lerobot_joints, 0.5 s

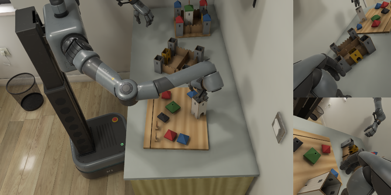R joints 41 68 -28 69 113 -92 -106, 577 -420 186, 24 7 -97, -28 96 0, 73, tips 17 2 123, 28 91 125, 6 91 124, -13 40 66. L joints 37 96 -50 132 86 -36 1, 488 231 192, 1 0 -100, -67 74 0, 45, tips 17 -16 123, 26 -78 124, 6 -78 124, -15 -78 121. Torso joints 700. Base. Camera 155 -1202 1232, 13 63 -77, 95 -29 -8
{"right_j1.pos": 41.1, "right_j2.pos": 68.2, "right_j3.pos": -28.3, "right_j4.pos": 69.0, "right_j5.pos": 113.0, "right_j6.pos": -92.4, "right_j7.pos": -106.2, "right_grip.pos": 76, "right_thumb_x.pos": 17.0, "right_thumb_y.pos": 2.1, "right_thumb_z.pos": 123.1, "right_index_x.pos": 27.7, "right_index_y.pos": 91.5, "right_index_z.pos": 124.5, "right_middle_x.pos": 5.6, "right_middle_y.pos": 91.5, "right_middle_z.pos": 124.2, "right_ring_x.pos": -13.1, "right_ring_y.pos": 39.9, "right_ring_z.pos": 66.4, "left_j1.pos": 37.1, "left_j2.pos": 96.3, "left_j3.pos": -50.0, "left_j4.pos": 132.4, "left_j5.pos": 86.0, "left_j6.pos": -36.4, "left_j7.pos": 0.6, "left_grip.pos": 47, "left_thumb_x.pos": 17.1, "left_thumb_y.pos": -16.1, "left_thumb_z.pos": 123.4, "left_index_x.pos": 26.4, "left_index_y.pos": -77.8, "left_index_z.pos": 124.5, "left_middle_x.pos": 5.6, "left_middle_y.pos": -78.2, "left_middle_z.pos": 124.4, "left_ring_x.pos": -15.4, "left_ring_y.pos": -78.4, "left_ring_z.pos": 121.3, "t1.pos": 699.9, "forward.pos": 0.0, "left.pos": 0.0, "turn_left.pos": 0.0}

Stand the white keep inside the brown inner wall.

{"right_j1.pos": 40.5, "right_j2.pos": 66.2, "right_j3.pos": -29.1, "right_j4.pos": 67.4, "right_j5.pos": 111.3, "right_j6.pos": -90.8, "right_j7.pos": -107.0, "right_grip.pos": 72, "right_thumb_x.pos": 17.0, "right_thumb_y.pos": 4.1, "right_thumb_z.pos": 123.1, "right_index_x.pos": 27.7, "right_index_y.pos": 89.5, "right_index_z.pos": 124.5, "right_middle_x.pos": 5.6, "right_middle_y.pos": 89.5, "right_middle_z.pos": 124.2, "right_ring_x.pos": -13.3, "right_ring_y.pos": 39.9, "right_ring_z.pos": 66.5, "left_j1.pos": 37.1, "left_j2.pos": 96.3, "left_j3.pos": -50.0, "left_j4.pos": 132.3, "left_j5.pos": 86.0, "left_j6.pos": -36.5, "left_j7.pos": 0.6, "left_grip.pos": 47, "left_thumb_x.pos": 17.1, "left_thumb_y.pos": -15.8, "left_thumb_z.pos": 123.4, "left_index_x.pos": 26.2, "left_index_y.pos": -78.0, "left_index_z.pos": 124.5, "left_middle_x.pos": 5.6, "left_middle_y.pos": -78.2, "left_middle_z.pos": 124.4, "left_ring_x.pos": -15.6, "left_ring_y.pos": -79.1, "left_ring_z.pos": 121.3, "t1.pos": 699.9, "forward.pos": 0.0, "left.pos": 0.0, "turn_left.pos": 0.0}
